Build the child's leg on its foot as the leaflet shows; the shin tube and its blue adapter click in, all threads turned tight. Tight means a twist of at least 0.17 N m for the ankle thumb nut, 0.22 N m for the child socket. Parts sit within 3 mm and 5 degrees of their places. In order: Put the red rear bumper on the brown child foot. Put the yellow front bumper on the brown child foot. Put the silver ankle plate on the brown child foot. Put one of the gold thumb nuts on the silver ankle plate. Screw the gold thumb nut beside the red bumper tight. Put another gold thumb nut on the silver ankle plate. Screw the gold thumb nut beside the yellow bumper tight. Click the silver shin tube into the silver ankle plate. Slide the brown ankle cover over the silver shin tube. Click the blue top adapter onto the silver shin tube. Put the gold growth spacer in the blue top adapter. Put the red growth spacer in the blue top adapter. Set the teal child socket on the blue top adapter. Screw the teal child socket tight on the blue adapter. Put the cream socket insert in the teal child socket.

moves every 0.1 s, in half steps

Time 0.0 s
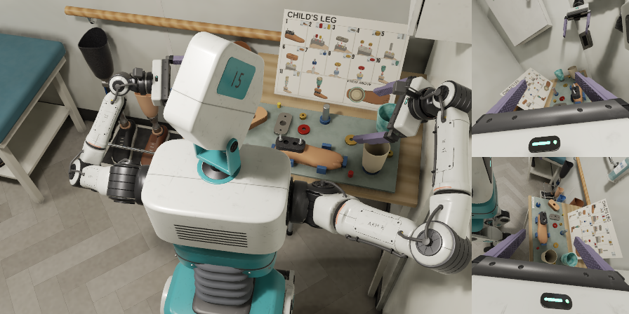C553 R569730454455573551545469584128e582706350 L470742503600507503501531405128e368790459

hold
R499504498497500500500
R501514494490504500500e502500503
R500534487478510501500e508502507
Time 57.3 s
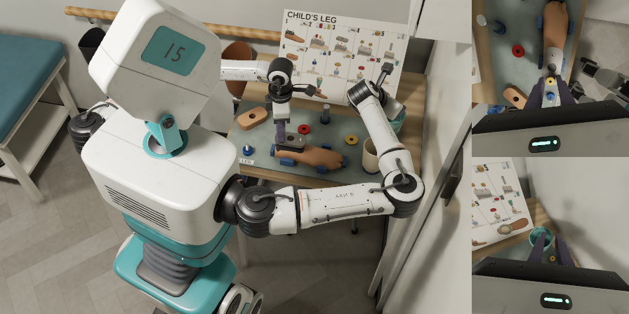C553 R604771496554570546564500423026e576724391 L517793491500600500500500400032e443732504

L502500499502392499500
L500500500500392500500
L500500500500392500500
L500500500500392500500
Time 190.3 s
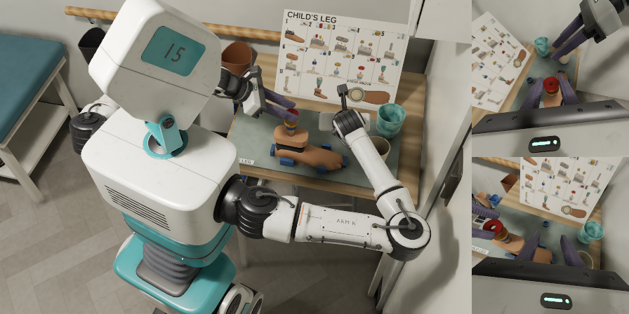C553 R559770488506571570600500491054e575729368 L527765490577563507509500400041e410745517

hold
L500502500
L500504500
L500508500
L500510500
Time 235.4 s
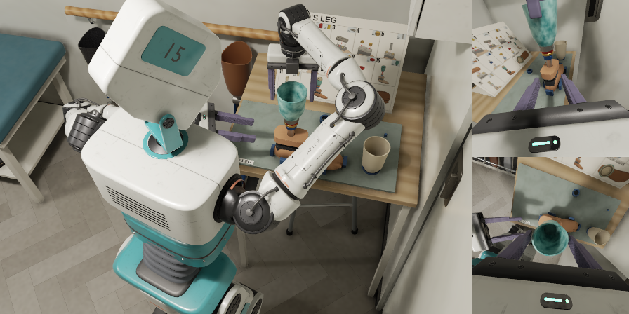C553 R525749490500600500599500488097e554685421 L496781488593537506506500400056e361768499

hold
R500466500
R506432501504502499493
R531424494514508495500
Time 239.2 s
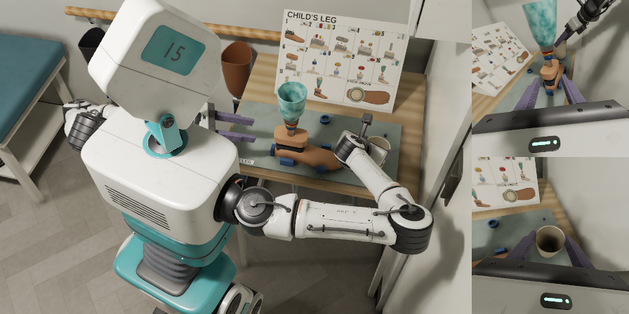C553 R589790475547568556577500436077e575721368 L496781488593537506506500400056e361768499

hold
R500500500500500500496
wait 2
R498466501500498500500
R494432502500494500500
R481412504500490500500
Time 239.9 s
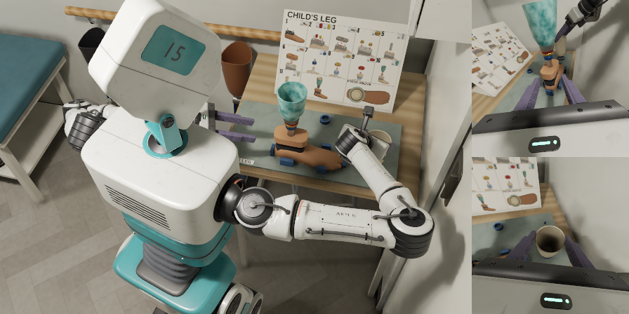C553 R589783476546568557578500437077e574720366 L496781488593537506506500400056e361768499

R469406508500488500500
R460404510500488500500
R455404514500486500500e497470502
R451408514500486500500
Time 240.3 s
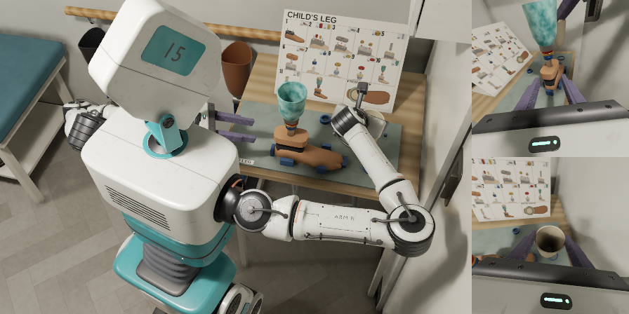C553 R579759478539568562585500447077e574715364 L496781488593537506506500400056e361768499

R448410514500486500500
R444412515500486500500
R442412516500486500500
R440414517500486500500e495456526
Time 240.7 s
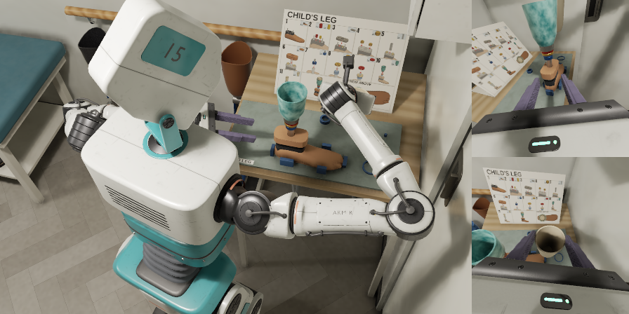C553 R566740481532568566590500456077e573708368 L496781488593537506506500400056e361768499

R439414518500486500500e492450526
R436416518500486500500e489448528
R435420517500486500500
R430420517500486500500
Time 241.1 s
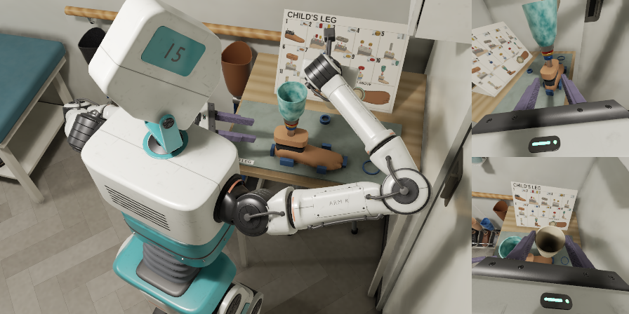C553 R554723485526568568594500465077e571697375 L496781488593537506507500400056e361768499

R427424520500486500500
R423428521501486502500
R418440521501486502500
R418474521502486499500e476460535
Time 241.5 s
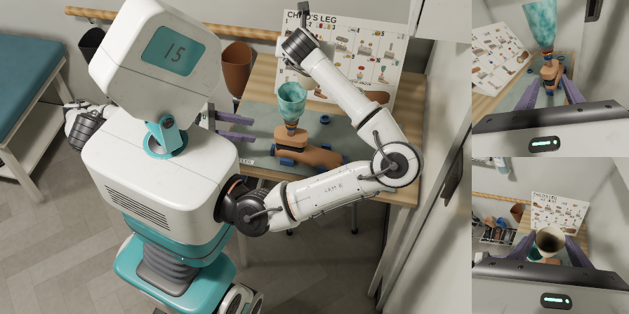C553 R534707489518568571597500476077e566686384 L496781488593537506507500400056e361768499

R423514521502488499500e484476529
R450560513501490502500e502504516
R481588504501492502500e517528502
R497588500e520534497
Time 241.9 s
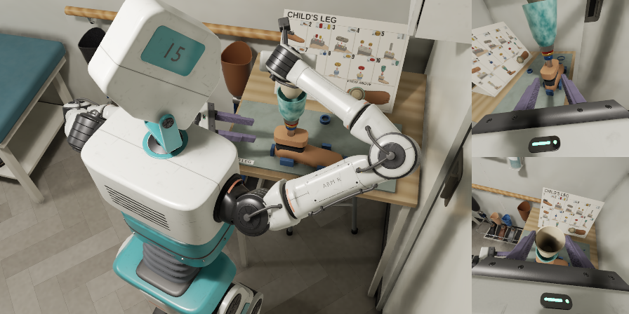C553 R525721492513568572598500482077e566685388 L496781488593537506506500400056e361768499

R500572500e514526502
R500548500e508516501
R500528500e506508501
R502518499
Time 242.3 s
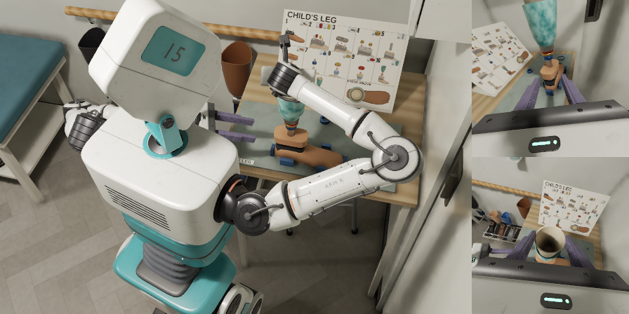C553 R525730492513568572598500482077e568689388 L496781488593537506506500400056e361768499

R502510499
R500504500
hold
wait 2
R500502500
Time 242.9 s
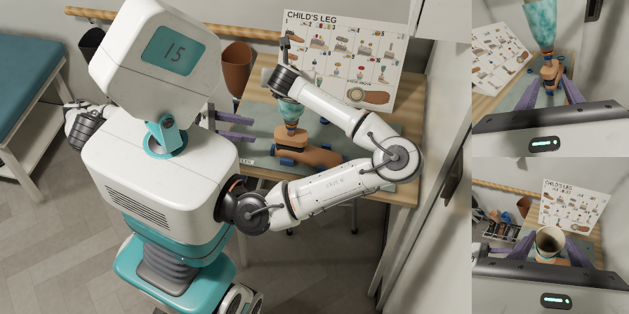C553 R525731492513568572598500482077e568690389 L496781488593537506506500400056e361768499

R500506500
R498508501
R500510500
R499510498
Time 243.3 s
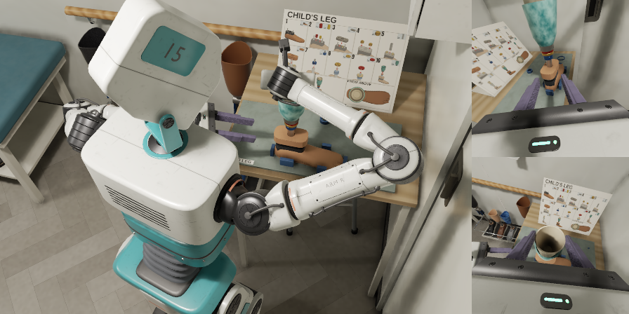C553 R525733492513568572598500482077e568691389 L496781488593537506506500400056e361768499

R500510500
R500510500
R500510500
R500510500
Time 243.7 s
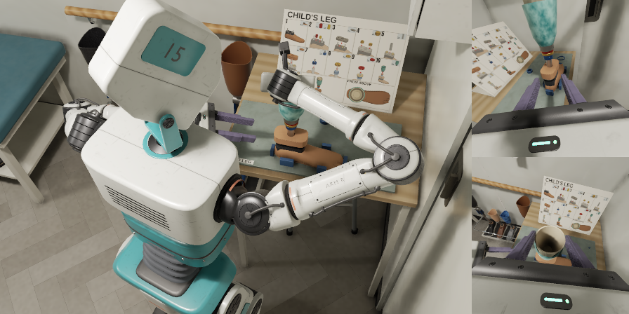C553 R525736492513568572598500482077e569691389 L496781488593537506506500400056e361768499

R500510500
R500510500
R500510500
R502510499
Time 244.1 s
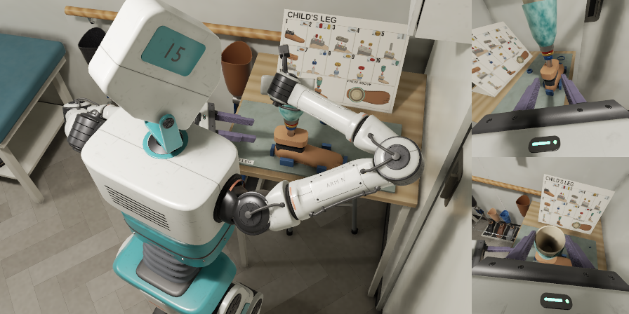C553 R525738492513568572598500482077e569692390 L496781488593537506506500400056e361768499

R502510499
R500510500
R498510501
hold
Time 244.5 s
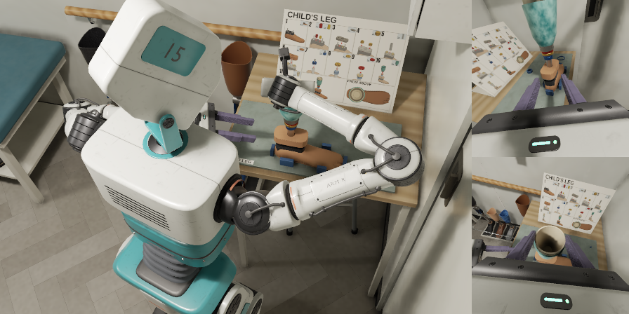C553 R525740492513568572598500482077e569693390 L496781488593537506506500400056e361768499

R499504498
hold
R500504500498498501500
hold
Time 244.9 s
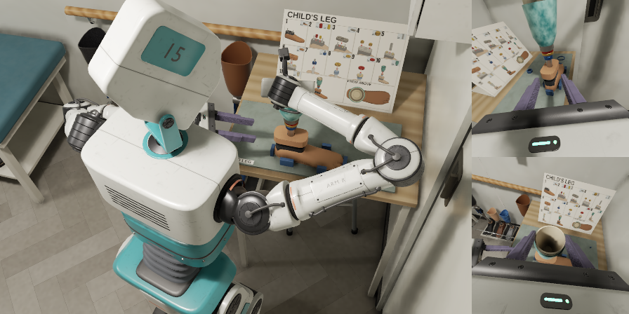C553 R525740492513568572599500483077e569693390 L496781488593537506506500400056e361768499

hold
hold
R500504500498500501513
R500502500
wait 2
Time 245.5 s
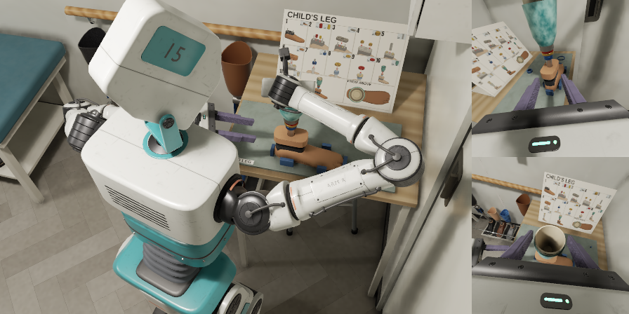C553 R525740492512568572599500483090e570693390 L496781488593537506506500400056e361768499

hold
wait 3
R498470491
R496442478e491478474
R490440447
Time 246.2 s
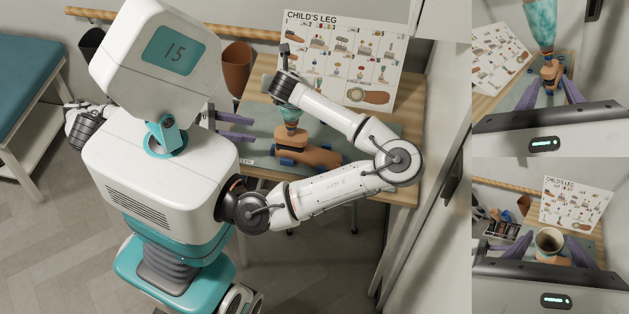C553 R524734489512568572599500483090e569691387 L496781488593537506506500400056e361768499

R485456421
R487472420
R491486434
R492496456
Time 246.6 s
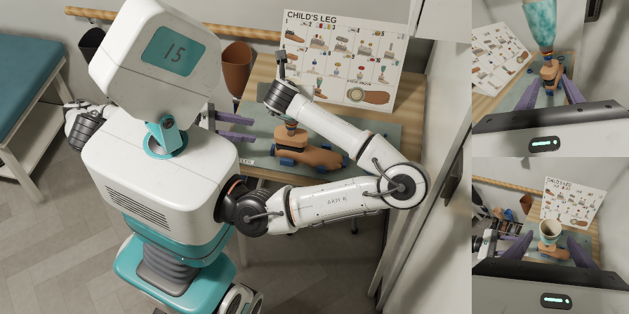C553 R522726473512568572599500483090e569692375 L496781488593537506506500400056e361768499

R495502474
R498506487
R498506494
R499504498
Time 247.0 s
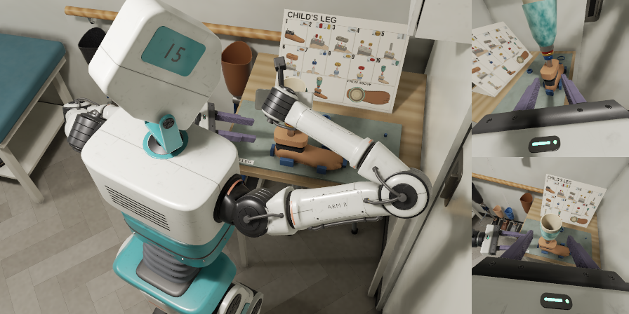C553 R521727469512568572599500483090e569693373 L496781488593537506506500400056e361768499

R500502500
hold
hold
hold
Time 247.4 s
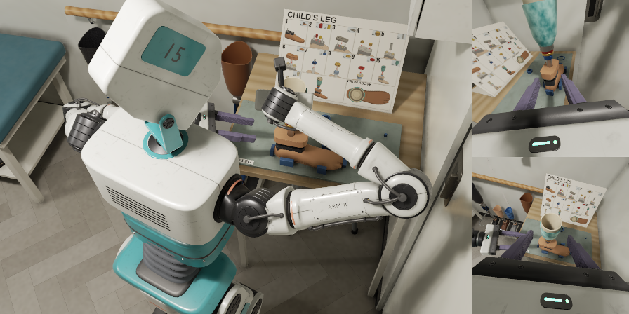C553 R521727469512568572599500483090e569694373 L496781488593537506506500400056e361768499

hold
hold
hold
hold
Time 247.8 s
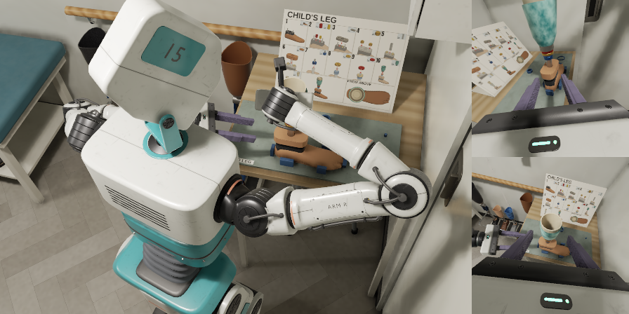C553 R521727469512568572599500483090e569694373 L496781488593537506506500400056e361768499

done
